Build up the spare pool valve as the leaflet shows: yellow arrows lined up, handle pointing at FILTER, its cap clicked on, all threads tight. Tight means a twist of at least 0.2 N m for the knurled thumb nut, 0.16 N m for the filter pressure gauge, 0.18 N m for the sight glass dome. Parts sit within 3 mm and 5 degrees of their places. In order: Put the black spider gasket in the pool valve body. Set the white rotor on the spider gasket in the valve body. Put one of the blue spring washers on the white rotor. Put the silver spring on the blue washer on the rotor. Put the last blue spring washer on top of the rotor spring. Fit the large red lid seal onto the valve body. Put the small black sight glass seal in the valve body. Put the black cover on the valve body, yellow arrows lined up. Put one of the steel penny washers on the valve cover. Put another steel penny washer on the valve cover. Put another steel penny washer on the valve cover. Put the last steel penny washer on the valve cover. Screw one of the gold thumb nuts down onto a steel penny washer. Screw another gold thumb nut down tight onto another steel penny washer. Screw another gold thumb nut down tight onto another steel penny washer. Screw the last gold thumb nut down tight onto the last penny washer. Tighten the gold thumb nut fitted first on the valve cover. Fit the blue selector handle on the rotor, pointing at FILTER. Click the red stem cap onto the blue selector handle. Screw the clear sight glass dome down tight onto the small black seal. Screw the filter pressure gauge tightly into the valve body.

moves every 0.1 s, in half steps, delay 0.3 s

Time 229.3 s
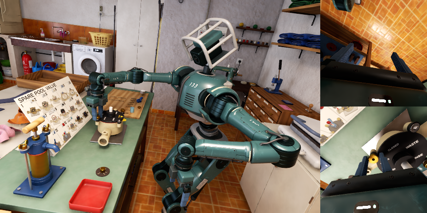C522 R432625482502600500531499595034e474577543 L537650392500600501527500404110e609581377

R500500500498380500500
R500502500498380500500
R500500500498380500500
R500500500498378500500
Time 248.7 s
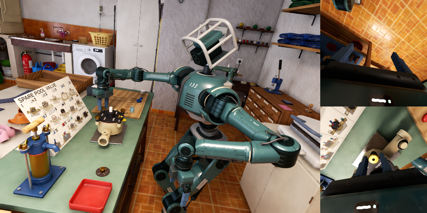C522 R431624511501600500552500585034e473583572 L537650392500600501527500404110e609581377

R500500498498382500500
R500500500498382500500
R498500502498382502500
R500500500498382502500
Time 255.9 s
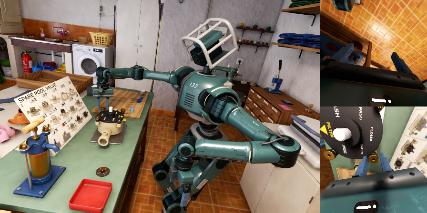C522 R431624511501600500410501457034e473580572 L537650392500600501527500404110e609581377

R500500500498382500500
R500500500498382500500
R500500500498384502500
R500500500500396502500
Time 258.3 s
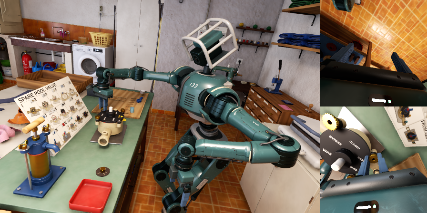C522 R431624511501600500421501561023e473581572 L537650392500600501527501404110e609581377

R500502500502618498500
R500502500502618498500
R500502500502618498500
R500502500502620500500
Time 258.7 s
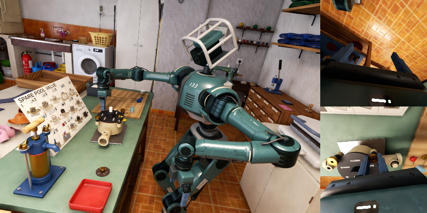C522 R431624511501600499495501600023e473582572 L537650392500600501527500404110e609581377

R500502500502618500500
R500502500502618498500
R500502500500616498500
R500500500500604498500
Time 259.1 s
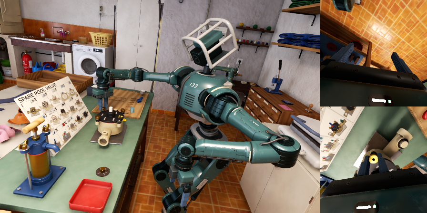C522 R431624511501600499572500569023e473583572 L537650392500600501527500404110e609581377

R500500500500586498500
R500500500500552498500
hold
hold
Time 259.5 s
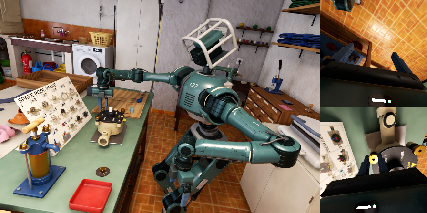C522 R431624511501600499600499495023e473584572 L537650392500600501527501404110e609581377

hold
R500500500500464500511
R500500500500426500500
R500500500500400500500
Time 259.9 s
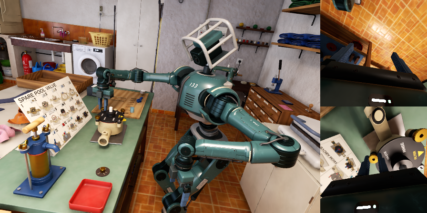C522 R431624511501600499596499473023e473585572 L537650392500600501527500404110e609581377

R500500500500390500500
R500500500500384500500
R500500500500382500500
R500500500498382500500
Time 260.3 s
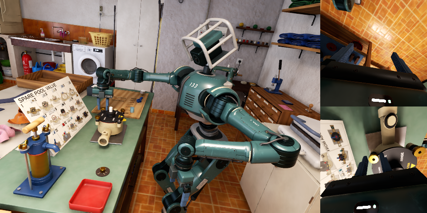C522 R431624511501600500599499517034e473584572 L537650392500600501527500404110e609581377

R500500500498382500500
R500500502500382500500
R500500500500382500500
R500500500498382500500
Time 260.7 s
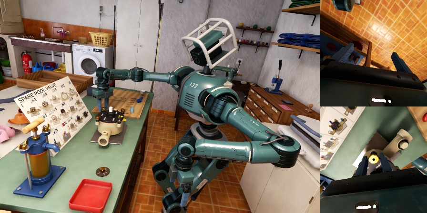C522 R431624511501600499553500585034e473583572 L537650392500600501527500404110e609581377

R500500500498382502500
R500500500498382502500
R500500500500382500500
R500500500500382500500
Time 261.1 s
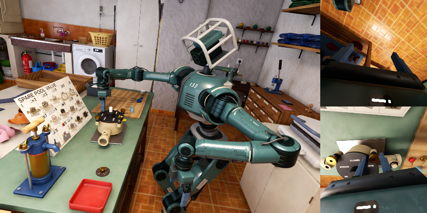C522 R431624511502600500470501595034e473582572 L537650392500600501527501404110e609581377

R500500500498382500500
R500498500498382500500
R500500500498384500500
R500500500500382500500
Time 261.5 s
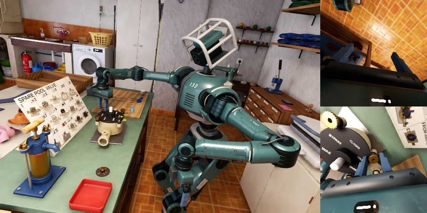C522 R431624511501600500408501540034e473581572 L537650392500600501527500404110e609581377

R500500500500382502500
R500500500498382500500
R500500500498382500500
R500500500500382500500
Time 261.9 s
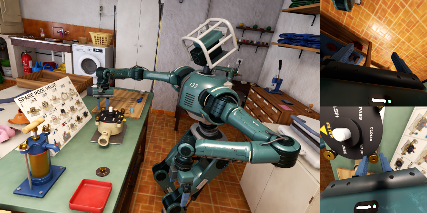C522 R431624511501600500410501457034e473580572 L537650392500600501527500404110e609581377

R500500500500382502500
R500500500498382500500
R500500500498384500500
R500500500500396500500
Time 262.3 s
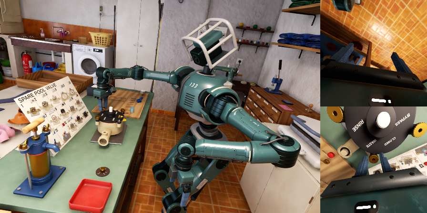C522 R431624511501600500473500404034e473580572 L537650392500600501527500404110e609581377

R500500500500420500480
R500500500500484500500
R500500500500552500500
R500500500500594500500
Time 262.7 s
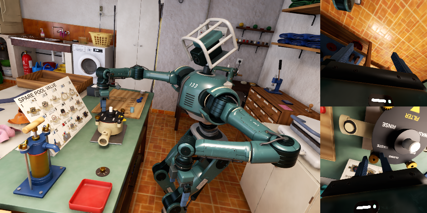C522 R431624511501600499552499414034e473579573 L537650392500600501527500404110e609581377

R500500500502612500500
R500500500502618500500
R500500500502618500500
R500500500500618500500
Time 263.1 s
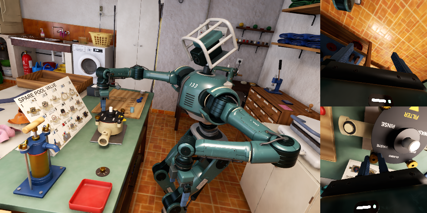C522 R431624511501600499533499406023e473579573 L537650392500600501527500404110e609581377

R500500500500618498500
R500500500502620498500
R500500500502618498500
R500500500502620500500
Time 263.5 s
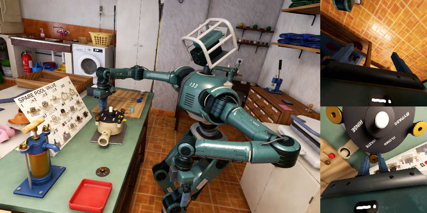C522 R431624511501600499451500413023e473580573 L537650392500600501527500404110e609581377

R500500500502618500500
R500500500502618498500
R500500500500616498500
R500500500500618500500
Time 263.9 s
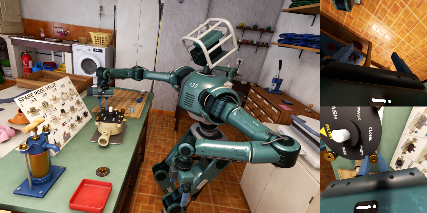C522 R431624511501600499402501481023e473581572 L537650392500600501527500404110e609581377

R500500500500618500500
R500500500502618498500
R500500500502618498500
R500500500502620500500
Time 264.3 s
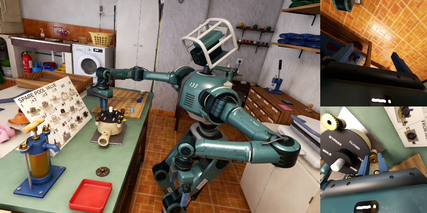C522 R431624511501600499421501561023e473581572 L537650392500600501527500404110e609581377

R500500500500618500500
R500500500502618500500
R500500500502618498500
R500500500500618498500
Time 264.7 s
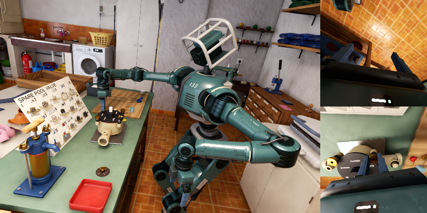C522 R431624511501600499495501600023e473582572 L537650392500600501527500404110e609581377

R500500500502618500500
R500500500502618500500e500496500
R500500500500616498500
R500500500500604498500
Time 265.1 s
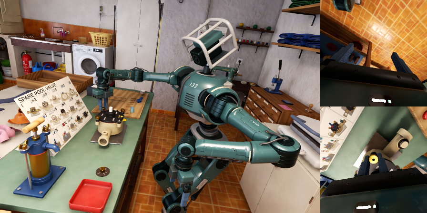C522 R431625511501600499572500569023e473584572 L537650392500600501527500404110e609581377

R500500500500584498500
R500500500500552498500
hold
hold
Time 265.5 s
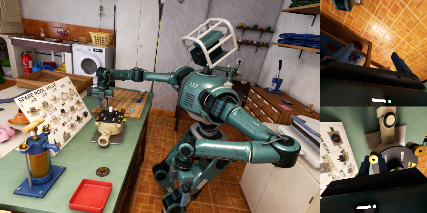C522 R431625511501600499600499495023e473584572 L537650392500600501527501404110e609581377

hold
R500500500500464500511
R500500500500426500500
R500500500500400500500
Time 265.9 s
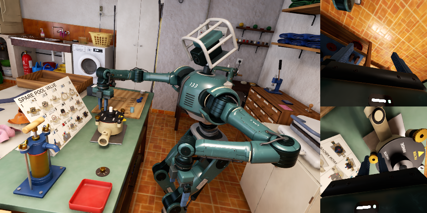C522 R431625511501600499596499473023e473584572 L537650392500600501527500404110e609581377

R500500500500388500500
R500500500500382500500
R500500500500382500500
R500500500498380500500
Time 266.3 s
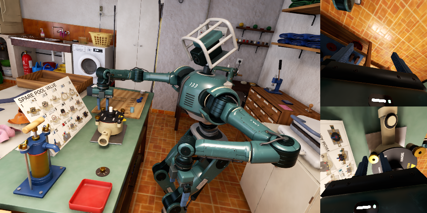C522 R431625511501600499599499517034e473583572 L537650392500600501527500404110e609581377

R500500500498380500500
R500500500498382500500
R500500500500382502500
R500500500500380502500
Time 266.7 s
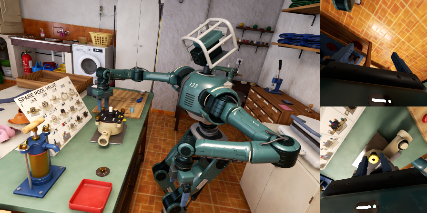C522 R431625511501600500551500586034e473582572 L537650392500600501527500404110e609581377

R500500500498380500500
R500500500498380500500
R500500500500380500500
R500498500500380502500
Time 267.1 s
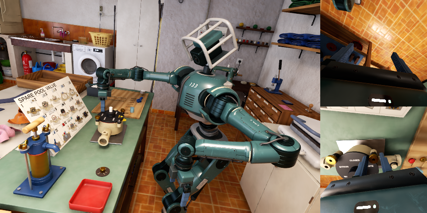C522 R431625511501600500469500595034e473581572 L537650392500600501527500404110e609581377

R500500500498382500500
R500500500498380500500
R500500500498380500500
R500500500500382500500
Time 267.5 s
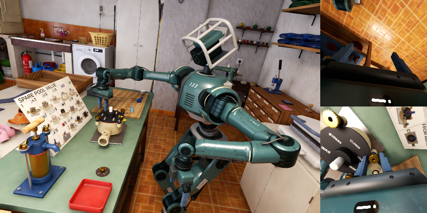C522 R431624511501600500407501538034e473580572 L537650392500600501527500404110e609581377

R500500500500380500500
R500500500498382500500
R500500500498380500500
R500500500498382502500
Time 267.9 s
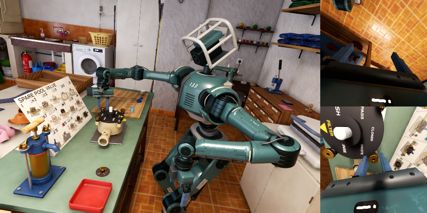C522 R431624511501600500411501454034e473580572 L537650392500600501527500404110e609581377

R500500500498382502500
R500500500500396500500
R500500500500418500480
R500500500500484500500
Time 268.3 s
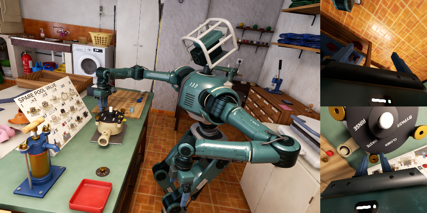C522 R431625511501600499477499403034e473579573 L537650392500600501527500404110e609581377

R500500500500550500500
R500500500502594500500
R500500500502612500500
R500500500502618498500
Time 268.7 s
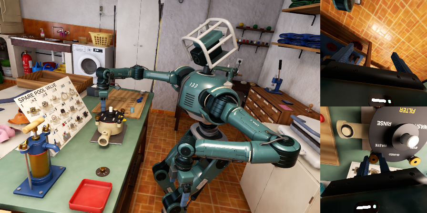C522 R431625511501600499528499404026e473579573 L537650392500600501527501404110e609581377

R500500500500618498500
R500500500500618500500
R500500500502618500500
R500500500502618500500
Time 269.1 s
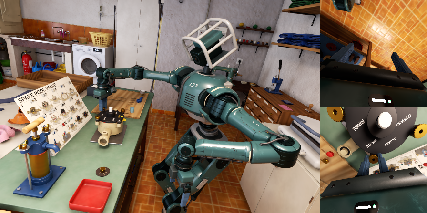C522 R431625511501600499455500411025e473580572 L537650392500600501527500404110e609581377

R500500500502618498500
R500500500500618498500
R500500500500618500500
R500500500500618500500
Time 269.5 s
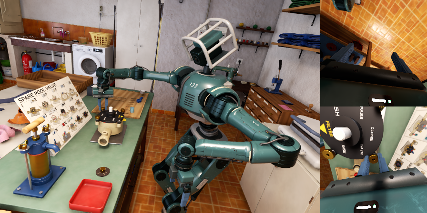C522 R431625511501600500403501475025e473580572 L537650392500600501527500404110e609581377

R500500500502618500500
R500500500502620498500
R500500500500618498500
R500500500500618500500
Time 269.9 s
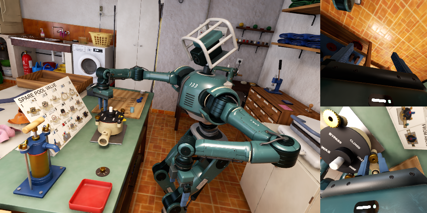C522 R431625511501600499417501556025e473581572 L537650392500600501527500404110e609581377

R500500500502620500500
R500500500502620500500
R500500500502618498500
R500500500500604498500
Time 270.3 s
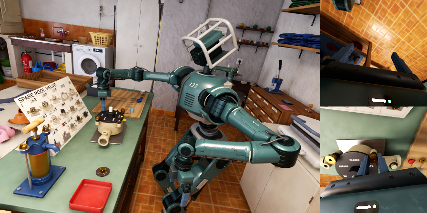C522 R431625511501600499488501599025e473582572 L537650392500600501527500404110e609581377

R500500500500588500500
R500500500500552500500
R500500500500520500500
hold
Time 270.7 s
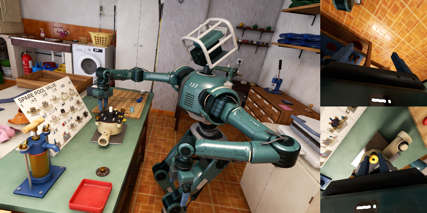C522 R431625511501600499564500577025e473583572 L537650392500600501527500404110e609581377

hold
R500500500502526500500
R500500500502552500500
R500500500500564500500
